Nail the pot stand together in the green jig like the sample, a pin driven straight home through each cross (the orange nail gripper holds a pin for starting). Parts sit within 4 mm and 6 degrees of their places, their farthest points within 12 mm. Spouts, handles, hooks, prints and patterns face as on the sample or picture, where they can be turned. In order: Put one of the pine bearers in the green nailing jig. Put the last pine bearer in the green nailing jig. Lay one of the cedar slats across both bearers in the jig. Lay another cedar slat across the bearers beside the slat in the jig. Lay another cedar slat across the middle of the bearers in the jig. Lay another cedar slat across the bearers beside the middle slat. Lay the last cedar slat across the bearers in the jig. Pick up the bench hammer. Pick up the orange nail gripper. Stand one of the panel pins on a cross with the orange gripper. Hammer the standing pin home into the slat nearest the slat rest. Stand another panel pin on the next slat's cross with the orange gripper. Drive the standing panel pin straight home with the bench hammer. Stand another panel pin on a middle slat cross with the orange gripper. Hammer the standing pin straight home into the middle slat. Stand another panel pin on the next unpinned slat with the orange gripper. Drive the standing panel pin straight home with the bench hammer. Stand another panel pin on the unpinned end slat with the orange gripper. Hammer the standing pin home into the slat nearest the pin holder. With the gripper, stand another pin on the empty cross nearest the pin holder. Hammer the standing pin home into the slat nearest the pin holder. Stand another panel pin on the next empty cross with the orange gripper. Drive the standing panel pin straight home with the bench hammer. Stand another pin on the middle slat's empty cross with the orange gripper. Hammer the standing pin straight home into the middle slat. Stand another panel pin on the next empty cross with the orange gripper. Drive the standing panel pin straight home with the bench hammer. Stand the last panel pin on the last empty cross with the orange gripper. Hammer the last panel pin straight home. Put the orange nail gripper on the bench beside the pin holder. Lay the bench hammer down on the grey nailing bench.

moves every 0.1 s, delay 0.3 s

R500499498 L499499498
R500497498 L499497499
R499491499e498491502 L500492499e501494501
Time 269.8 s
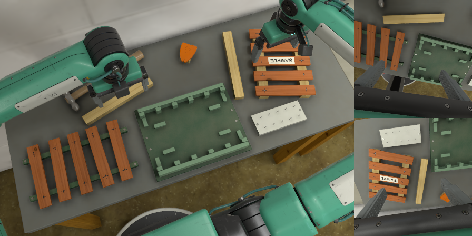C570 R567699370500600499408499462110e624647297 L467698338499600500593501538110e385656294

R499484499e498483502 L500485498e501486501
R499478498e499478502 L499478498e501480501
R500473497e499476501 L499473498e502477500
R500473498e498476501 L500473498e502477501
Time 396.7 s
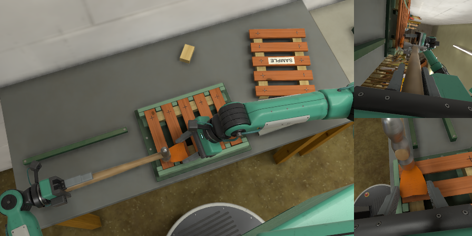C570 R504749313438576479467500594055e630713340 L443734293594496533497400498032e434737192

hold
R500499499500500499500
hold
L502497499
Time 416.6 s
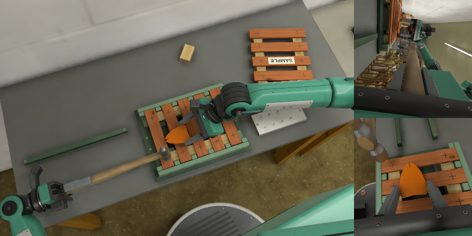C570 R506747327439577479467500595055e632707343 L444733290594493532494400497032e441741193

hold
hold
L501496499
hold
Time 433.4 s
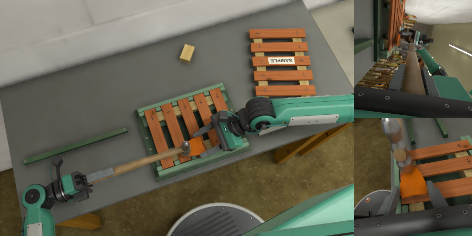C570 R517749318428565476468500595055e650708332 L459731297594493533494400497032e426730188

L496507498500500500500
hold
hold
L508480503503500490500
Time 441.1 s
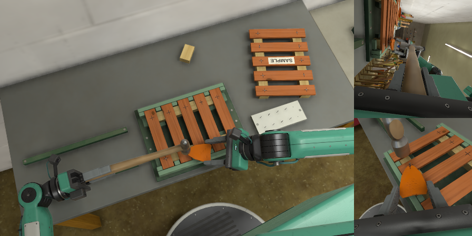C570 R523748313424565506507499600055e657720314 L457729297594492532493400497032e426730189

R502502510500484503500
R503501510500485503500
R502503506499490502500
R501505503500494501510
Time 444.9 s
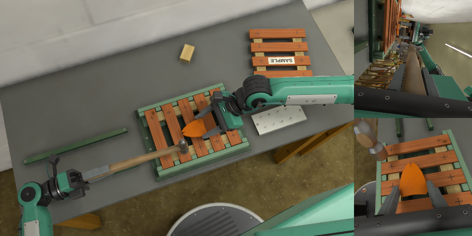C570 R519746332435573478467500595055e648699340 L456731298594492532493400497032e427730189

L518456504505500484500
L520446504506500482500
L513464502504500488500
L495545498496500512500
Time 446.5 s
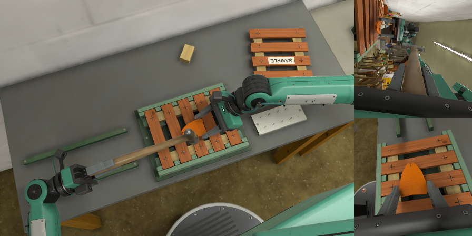C570 R519746332435573478467500595055e647699340 L461724299593484532486401494032e430733190

L487574492493501520500e490492499
L495523496497500506500
L512418504509500474500
L506475501502500495500
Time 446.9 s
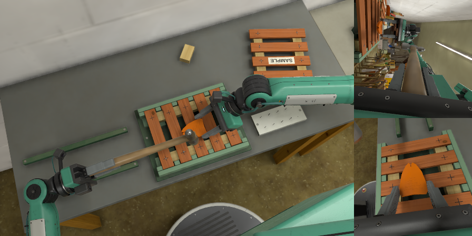C570 R519746332435573478467500595055e647699340 L461724299594485532487401494032e429733190

L487576492493500520500e491493499
L495524497498500505500e497498498
L513417504509500474500e514512506
L506474501502500496500e501500501
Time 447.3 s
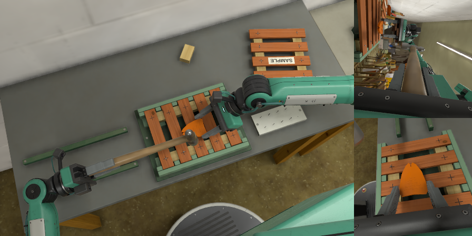C570 R519746332435573478467500595055e647699340 L461724299594486532488401495032e430733190

L487576492493501521500e491493499
L495522497498500505500e498499500
L513416504510500473500e517514506
L506472500502500495500e502501501
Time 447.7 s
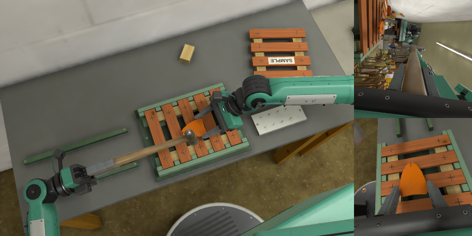C570 R519746332435573478467500595055e647699340 L461725299594487532488401495032e429733190

L487575491492501520500e491493499
L489543494495500511500e493495498
L503446501507500482500e508507503
L504453500504500489500e503502501
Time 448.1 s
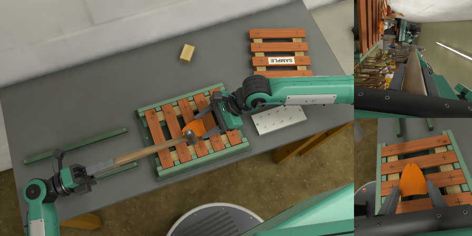C570 R519746332435573478467500595055e647699340 L461724299594486532487401494032e430733190

L495501495501501499500e500500501
L492520495499500504500
L496507498
hold
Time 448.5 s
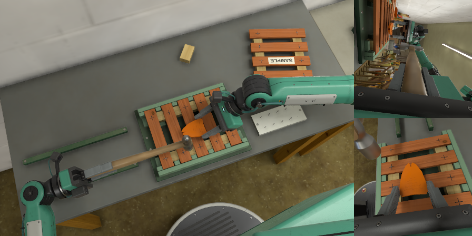C570 R519746332435573478467500595055e647699340 L459726298594489532490401496032e428732189

hold
hold
hold
L508480503503500490500
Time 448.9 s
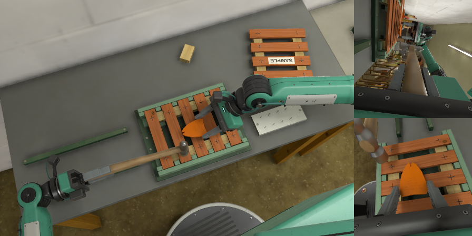C570 R519746332436573478467500595055e648699340 L456732297594495532496400498032e427730189

L516462507505500483500
L519452507506500481500
L514466504504500488500
L495546498496500513500
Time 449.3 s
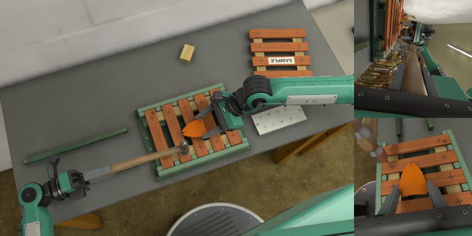C570 R519746332435573478467500595055e648699340 L457729298594492532492400497032e428731189

L479609492490501531500e482487498
L493529496497500507500e494496500
L514415504509500473500e516512506
L507470500502500495500e501500501
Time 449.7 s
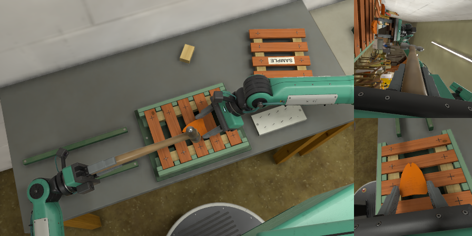C570 R519746332435573478467500595055e648699340 L462724300593484532485401494032e431734191

L486573492493501520500e490492500
L488542494495500512500
L502448500506500484500
L505454500504500489500
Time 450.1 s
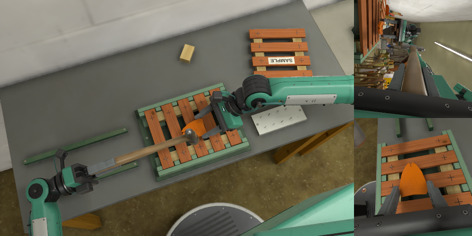C570 R519746332435573478467500595055e647699340 L461725300593484532485401494032e431734191

L495502495501501499500
L491520495499500504500
L495507498
hold
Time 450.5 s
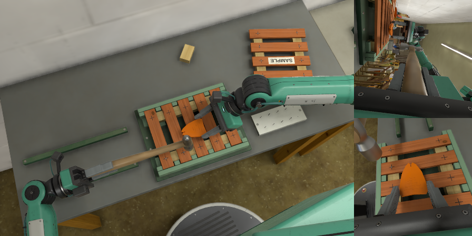C570 R519746332435573478467500595055e647699340 L459727299594488532488401496032e430733190

L502497499
hold
hold
L508478502503500491500
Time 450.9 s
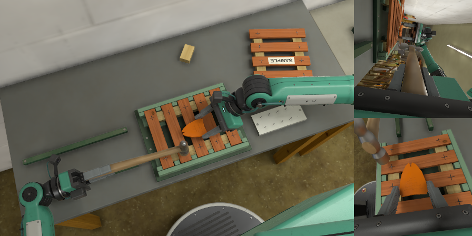C570 R519746332436573478467500595055e648699340 L456733298594494532494400498032e428732190

L515458506505500485500
L518449506506500482500e513512509
L513465504504500488500
L495546497496500512500
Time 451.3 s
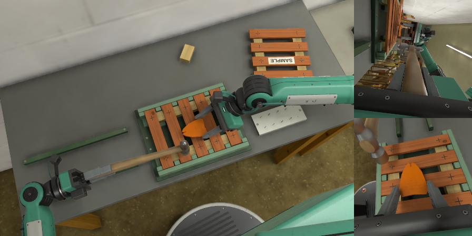C570 R519746332435573478467500595055e648699340 L457730299594491533491400497032e429732190

L480609492489501531500
L493528496497500507500e495496500
L514416504510500474500e514511506
L508470501503500495500e500500501
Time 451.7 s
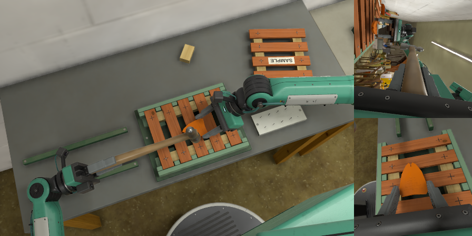C570 R519746332435573478467500595055e648699340 L462725301593483532485401494032e431734191

L487572491493501520500e490492499
L488542494495500511500e493495498
L502447500506500483500e509507503
L505453500504500489500e503503501
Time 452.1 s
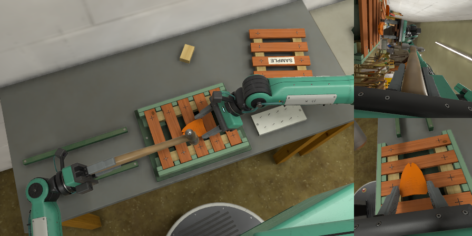C570 R519746332435573478467500595055e647699340 L461725300593484532486401494032e431734192

L494502495500501499500e499499501
L491521496498500504500e497498501
L495508498
hold
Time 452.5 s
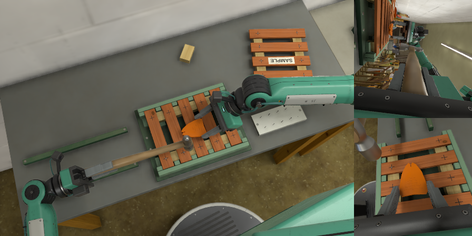C570 R519746332435573478467500595055e647699340 L459727299594488532488401496032e430733191

hold
hold
hold
L508477502503500491500
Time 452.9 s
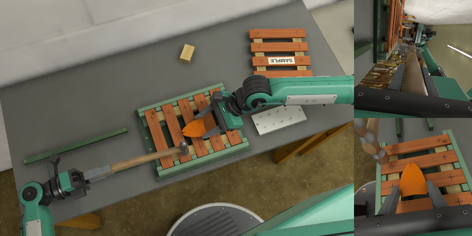C570 R519746332436573478467500595055e648699340 L456734298594494532494400498032e428732190

L515457505505500485500
L518449506506500482500
L514466504504500488500
L495545498496500512500e493495500
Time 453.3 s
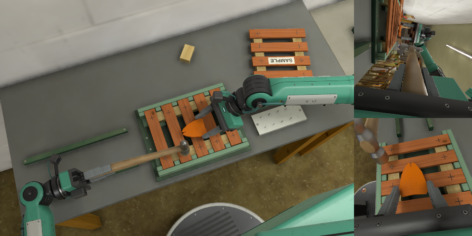C570 R519746332435573478467500595055e648699340 L457730299594491533491400497032e429732190

L479608492489501531500e480486497
L493527496497500507500e495497500
L515416504510500473500e517513506
L508473500503500493500e504503502
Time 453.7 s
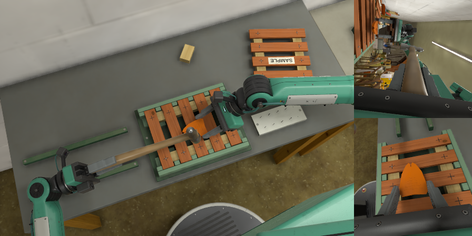C570 R520746332435573478467500595055e648699340 L462725301593484533485401495032e431734192

L486574491492501522500e489491499
L487543493495500511500e493495498
L502448501507500482500e509507503
L504454500504500489500
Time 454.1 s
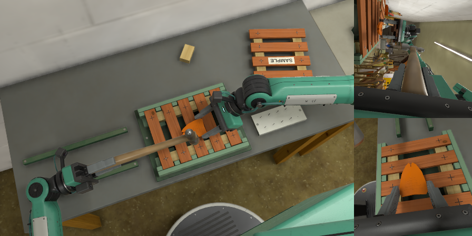C570 R519746332435573478467500595055e647699340 L461725301593485532486401494032e431734192

L494502495500501499500
L491521495498500504500
hold
L500499499
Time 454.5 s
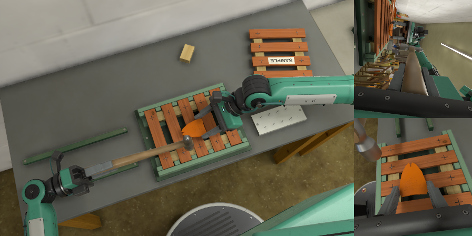C570 R519746332435573478467500595055e647699340 L459727300594488532488401496032e429733191

hold
hold
hold
R512499501 L508493502
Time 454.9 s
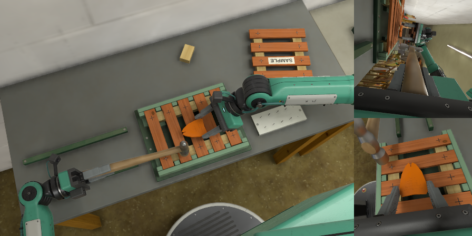C570 R519746332436573478467500595055e648699340 L456733299594494532494400499032e428732190

R526499504 L516488505
R540499506 L523484507
R549499508 L526482508502500496500
R553498509500499500500 L524484508
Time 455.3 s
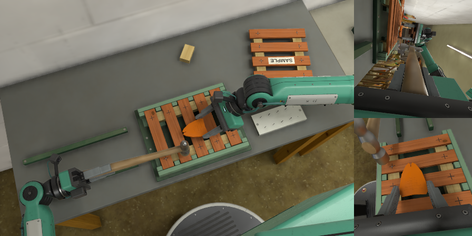C570 R521746332436573478467500595055e649698340 L457733299594494533494400499032e428732191

R552499508 L517488505
R552499509500499500500 L508493502
R552499509 L502496500
R553499509
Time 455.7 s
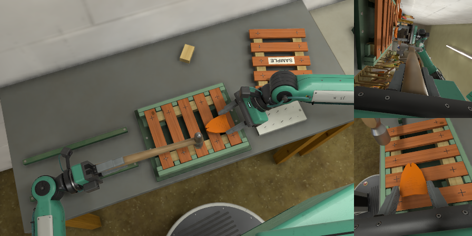C570 R540746336435573478467500594055e666688333 L467727303594493533494400498032e431734192

R553499508500499500500
R553498509
R552499509500499501500
R553499509
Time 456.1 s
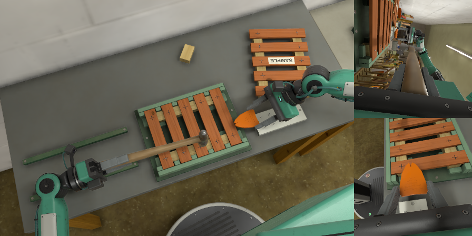C570 R562746340435573477467500594055e680673322 L469726304594493533493400498032e431734193

R553499508
R553499508500499500500
R550501508
R541510507
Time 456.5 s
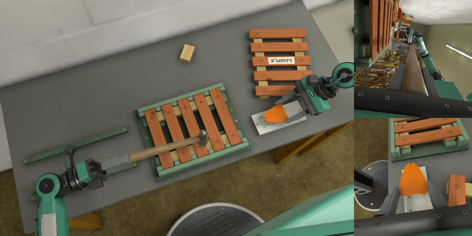C570 R585746345435572477466500594055e687657314 L469726304594493533493400498032e431734193

R529520505
R517525502
R508523501
R503514500
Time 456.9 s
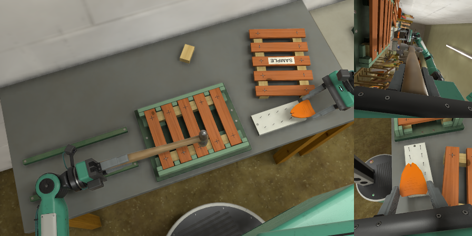C570 R606748348435572476465500594055e690648309 L469726303594493533493400498032e431734193

hold
hold
R499498498
hold
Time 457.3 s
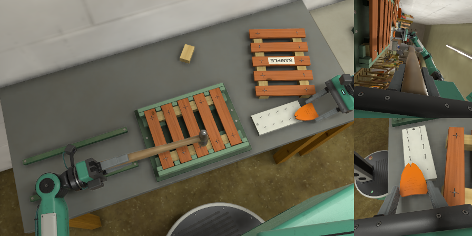C570 R611757350435572476465500594055e689652311 L469726304594493533493400498032e431734193

hold
L499498499
R499498499 L499499498
hold
hold
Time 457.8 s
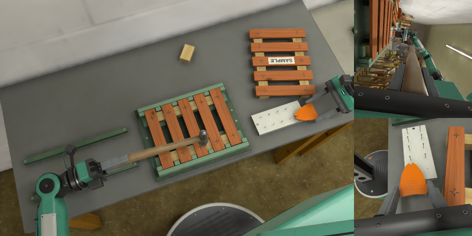C570 R611757350435572476465500594055e689652311 L469726304594493533493400498032e431734193

L500497499
hold
R496499498500500498500
R489499495501500495500
R485499494502500494500
R485500494
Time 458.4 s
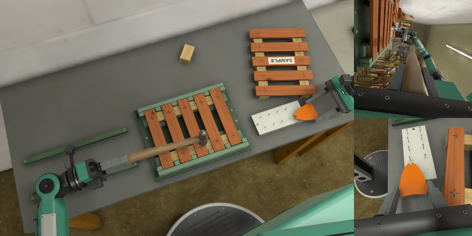C570 R611757350435572476465500594055e689652311 L469726304594493533493400498032e431734193

R490500495
hold
R500499498499500502500
R500501497498500505500
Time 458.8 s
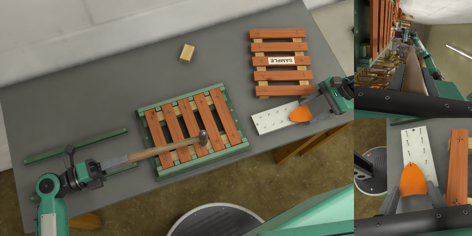C570 R606757348440577477465501594055e689653311 L469726304594493533493400498032e431734193

R502501497498500505500
R504501499499499504500
R504500500
R502499501
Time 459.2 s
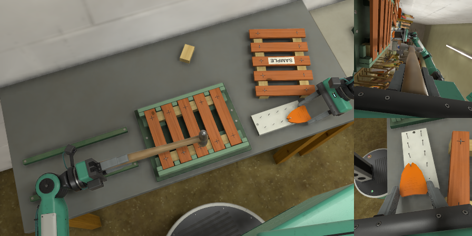C570 R605757348437574476465501594055e689654312 L469726304594493533493400498032e431734193

R500499502
R498499501501500499500
R498498499501501498500
R499498497
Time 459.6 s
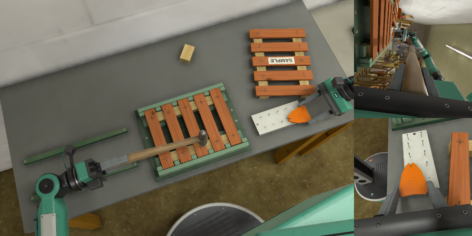C570 R605758348434571475465501594055e688655312 L469726303594493533493400498032e431734193

R501499496500500500500
R504499498499500502500
R505499499
R505500501
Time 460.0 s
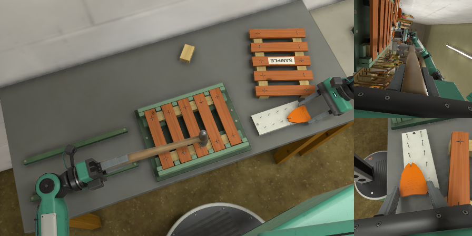C570 R605758348436573476465501594055e688654312 L469726304594493533494400498032e431734193

hold
R505499501
hold
R505499501
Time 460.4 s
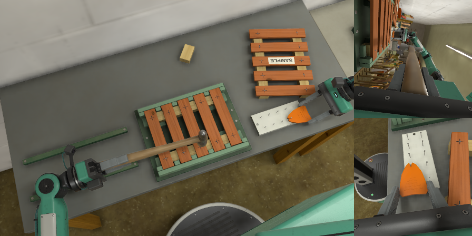C570 R605758348434571475465501594055e688654312 L469726303594493533493400498032e431734193

hold
R503499500
R501499500501500499500
R500495499
R500489499
R500480499
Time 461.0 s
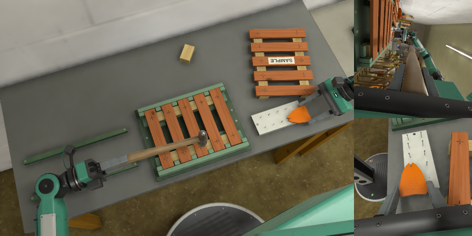C570 R605758348434571475465501594055e688655312 L469726303594493533493400498032e431734193

R499472499
R490472495
R475481490
R461491486
